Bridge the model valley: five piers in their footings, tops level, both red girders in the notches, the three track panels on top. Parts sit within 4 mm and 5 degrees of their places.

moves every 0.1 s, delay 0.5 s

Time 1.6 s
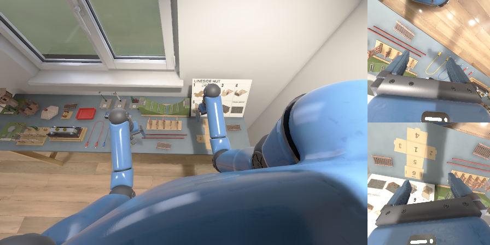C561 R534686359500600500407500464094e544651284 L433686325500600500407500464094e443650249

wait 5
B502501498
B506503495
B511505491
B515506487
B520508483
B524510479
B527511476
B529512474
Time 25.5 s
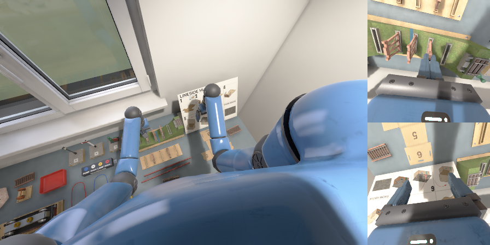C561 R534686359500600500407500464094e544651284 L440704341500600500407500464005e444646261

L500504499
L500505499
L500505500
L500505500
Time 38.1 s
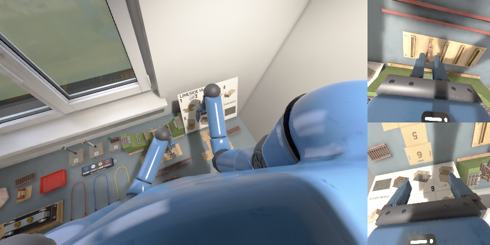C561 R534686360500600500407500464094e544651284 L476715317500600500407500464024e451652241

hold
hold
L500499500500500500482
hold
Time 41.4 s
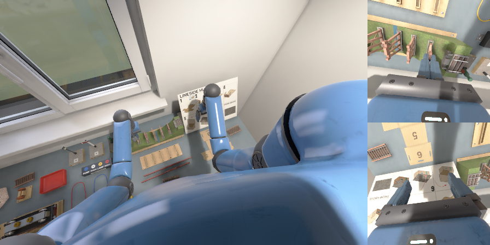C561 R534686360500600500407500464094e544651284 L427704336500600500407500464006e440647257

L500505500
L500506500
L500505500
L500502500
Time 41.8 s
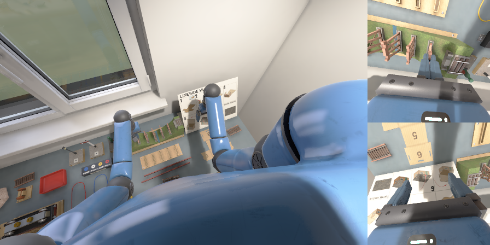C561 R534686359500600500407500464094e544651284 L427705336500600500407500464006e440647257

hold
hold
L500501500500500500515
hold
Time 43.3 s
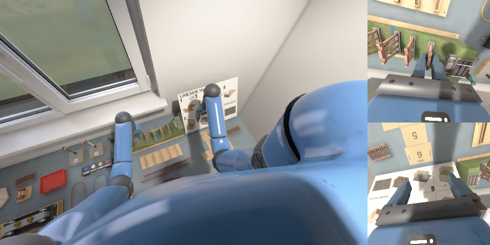C561 R534686360500600500407500464094e544651284 L427708336500600500407500464021e440647257

R485509477500485500460 L500484498500506500500
R484510474500483500500 L500491496500512500500
R483510473500482500460 L500494493500515500500
R483510473500482500460 L499496489500517500500
R483511474500482500465 L499496484500518500500
R483511474500482501500 L499496479500518500500
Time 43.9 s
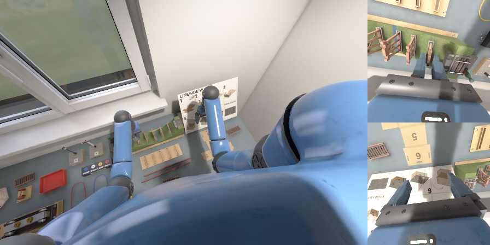C561 R532687356500600500410500456094e544652280 L427704336500600500407500464021e440647257

R484511474500482501500 L499496473500518500500
R483510473500482500500 L499497469500518500500
R481512470500483500500 L499497464500518500500
R479514468499483500500 L498497460500518500500
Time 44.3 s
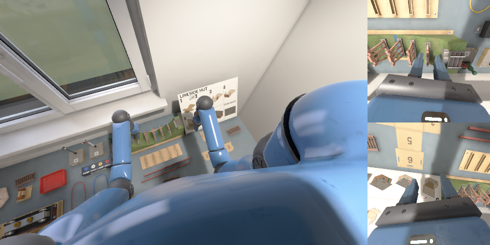C561 R525692345501600500425501434049e544653270 L427701333500600500401500485029e441648254

R479515468499482500500 L498497456499517500500
R480515469500482501500 L498497455499517500500
R482516472500482501500 L498497460500517500500
R484516475500482501500 L499498466500516500500
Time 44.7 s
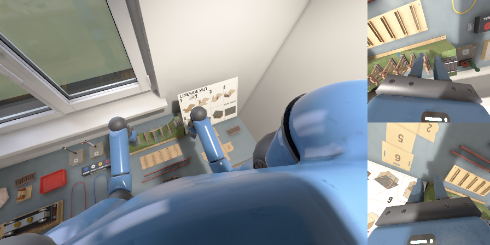C561 R517697333500600500446501416028e547653261 L427700322500600500401500513029e442651244

R486516478500482500500 L499499469499517500500
R487516480500482500500 L499499470499518500500
R489517484499483500500 L499498470500518500500
R491517486499483501500 L499498470500518501500
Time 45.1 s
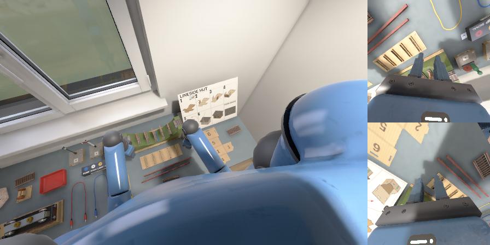C561 R508703320500600500470500404028e553653254 L426698303500600500408500539029e445653227

R493516489500482501500 L498498470500518501500
R495516492500482500500 L499498470500518500500
R497515495500484500500 L499498470500518500500
R498512498500486501500 L499499471499517500500
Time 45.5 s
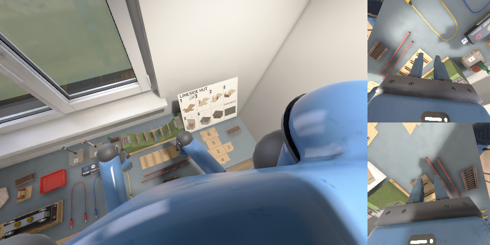C561 R501711309501600501498501400028e557652252 L425697289500600500421500561029e449653214

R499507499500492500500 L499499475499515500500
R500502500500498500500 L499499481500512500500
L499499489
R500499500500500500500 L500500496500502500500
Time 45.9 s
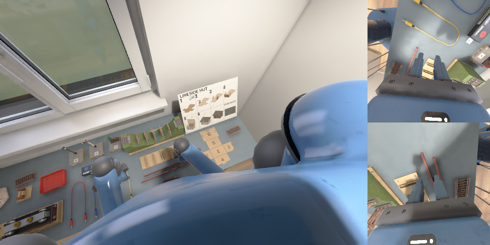C561 R498718305500600500525500403028e558652252 L424696275500600501441500581029e455650202

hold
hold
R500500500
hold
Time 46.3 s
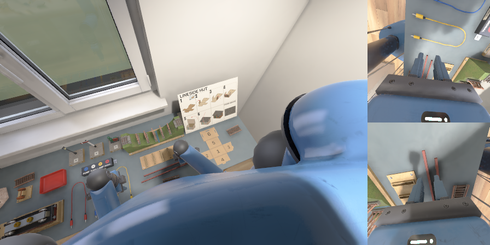C561 R498722304500600500537500407028e558652253 L424696265500600500461500592029e462647195

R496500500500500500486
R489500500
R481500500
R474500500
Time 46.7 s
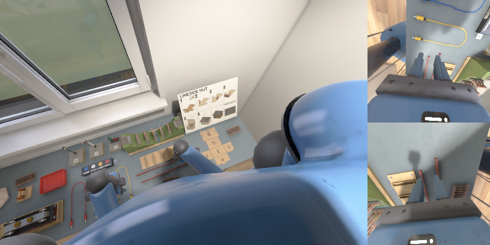C561 R498721304500600500537500407028e558652253 L424696264500600500462500593029e462647194

R474499501
R481499501
R490500500
hold
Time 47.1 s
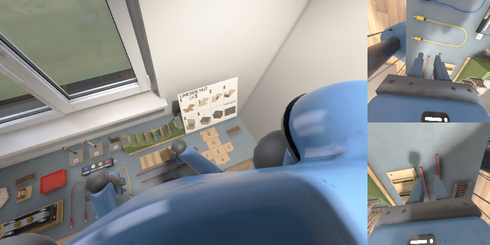C561 R494722304500600500537500407022e557653254 L424696264500600500462500593029e462647194

hold
hold
hold
R496509498
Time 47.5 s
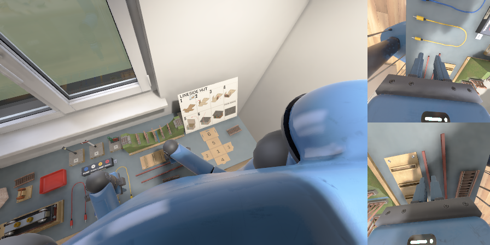C561 R485721304500600500537500407014e551653259 L424696264500600500462500593029e463647194

R492519496500501500500
R494521497
R498517499
R500509500
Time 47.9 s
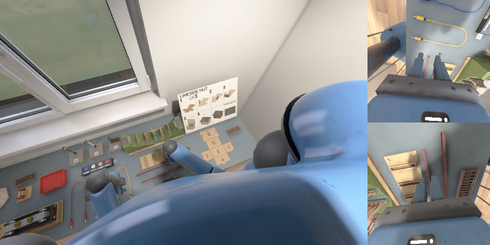C561 R485721304500600500537500407014e550653260 L424696264500600500462500593029e462647194

hold
R500500500
R500500500500500500486
hold
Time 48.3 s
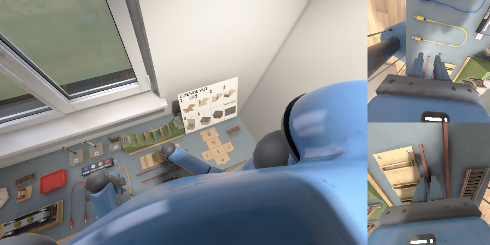C561 R482729303500600500536500407014e549653261 L424696264500600500462500593029e462647194

hold
hold
hold
hold
hold
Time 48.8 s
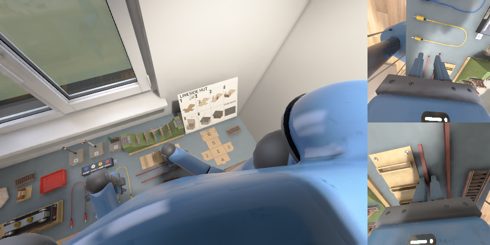C561 R482730303500600500536500407014e548654261 L424696264500600500462500593029e462647194

hold
R500488501
R499476505500500501500
R495469518
R491466531499500501500
R488466540
R487469544
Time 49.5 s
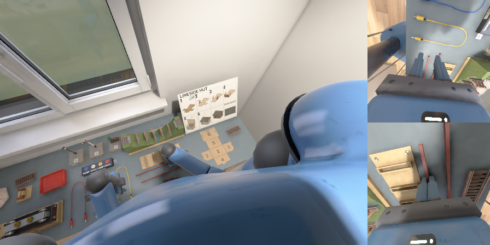C561 R482730303500600500536500407006e548654261 L424696264500600500462500593029e462647194

R487472545
R487474545500500500500
R487476546500500501500
R487477547
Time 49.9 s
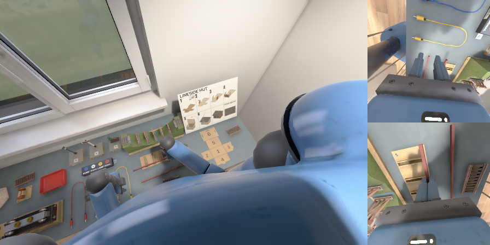C561 R480718311498600500536500407006e545654264 L424696264500600500462500593029e462647194

R487481548500499501500
R487488545
R490500531500500501500
R495509516
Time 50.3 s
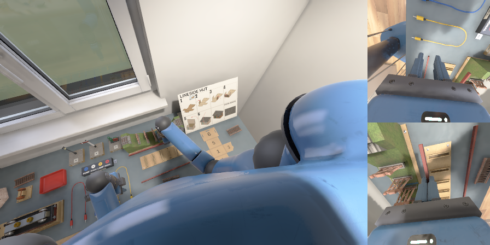C561 R475705330498600499536500407006e533652275 L424696264500600500462500593029e463647194

R499508505
R500502501
hold
hold
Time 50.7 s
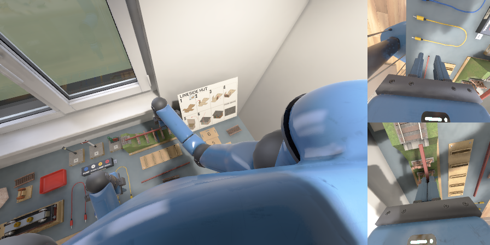C561 R469697351497600498537499407006e522645291 L424696264500600500462500593029e462647194

hold
R501501501
R504502501
R505503501
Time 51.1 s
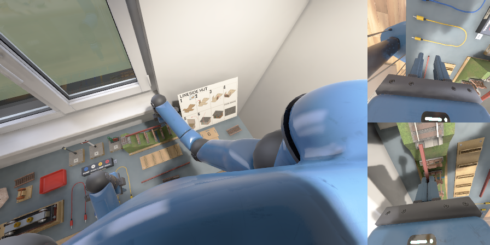C561 R468700355496600498537500407006e520644294 L424696264500600500462500593029e462647194

R503504501501500499500
R501505500502500496500
R501506500502500495500
R500504501501502497500
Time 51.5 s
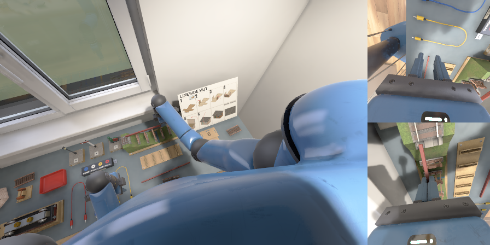C561 R468700355496600498537500407006e521644294 L424696264500600500462500593029e462647194

R500503502
R500504501500501500500
R500504499500500501500
R500503499500500501500
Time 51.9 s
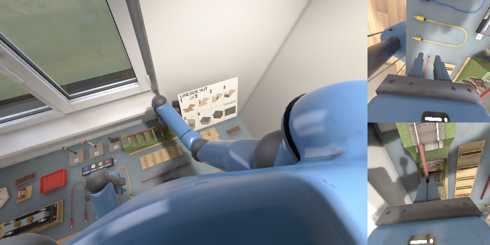C561 R469702356499600500537500407006e521644294 L424696264500600500462500593029e462647194

hold
hold
hold
hold
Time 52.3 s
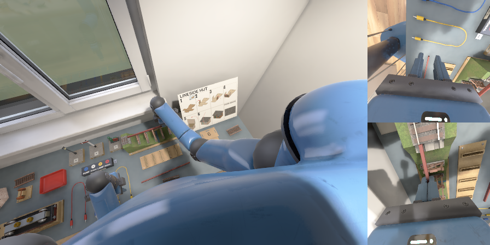C561 R469704356501600500536500407006e520643294 L424696264500600500462500593029e462647194

R500500500500500500511
hold
hold
hold
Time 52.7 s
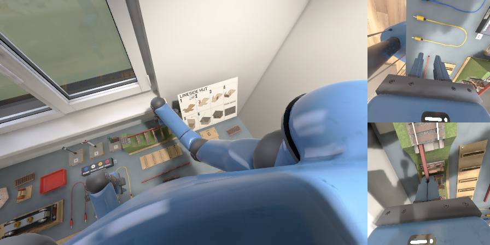C561 R469704356501600501536500407006e520644294 L424696264500600500462500593029e462647194

hold
hold
hold
hold
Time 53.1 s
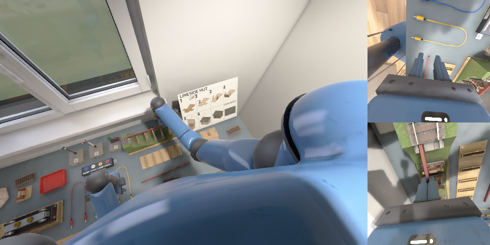C561 R469704356501600500536500407006e520644294 L424696264500600500462500593029e462647194

R501486500500499500540 L510505505
R504471500500499500540 L522511511
R517464500500499500540 L532516516
R533465501500499500540 L538520519500500500500
R545475501499499500540 L540523521
R552486502499499500540 L540525521
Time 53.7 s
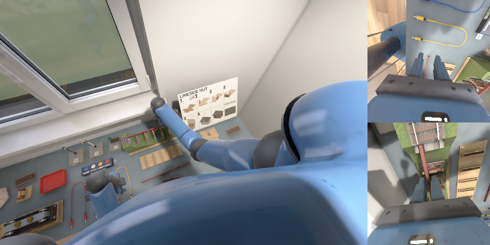C561 R469705356501600500536500407017e520644294 L424696264500600500462500593029e462647194

R555495502500499500531 L536530518
R556500502500499500500 L529534514
R556503501 L517529509
R555505501500499499500 L507520504
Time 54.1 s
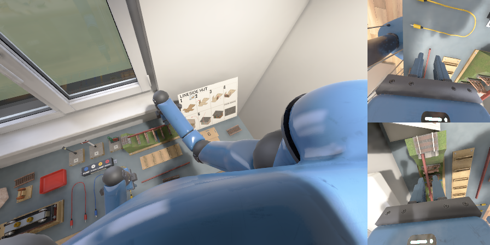C561 R476690356500600501537501407029e524645293 L437703270500600500462500593029e452647192

R554508501500499499500 L502511501
R554509501
R554510502
R554511502500499499500
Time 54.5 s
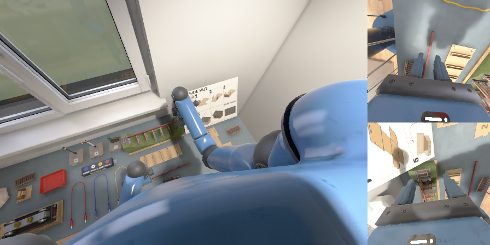C561 R499687356499600501539501408075e534649287 L452716277499600500462500593029e443650198

R554512502
R554513501
R553514501
R553515502500499500500
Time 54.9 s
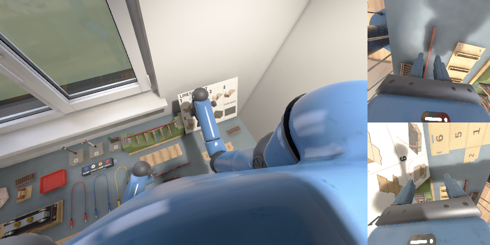C561 R523690357500600500540500408074e542651282 L454722279500600500462500593029e442650201

R553516503
R552519502500499499500
R551522502
R549524502
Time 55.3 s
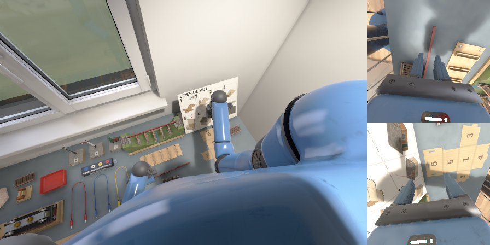C561 R547695357500600500540500409074e547652279 L454721279500600500462500593029e442650200

R544530502500499499500
R538534502500498499500
R524530501
R511523501
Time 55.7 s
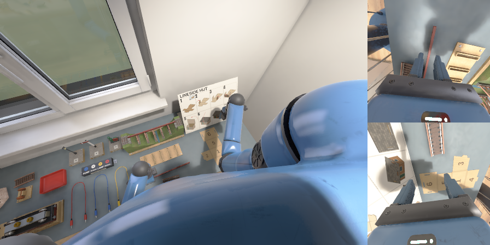C561 R570702358499600500542500409074e551652281 L454721279500600500462500593029e442650200

R503513501
R500503501501500500500
hold
hold
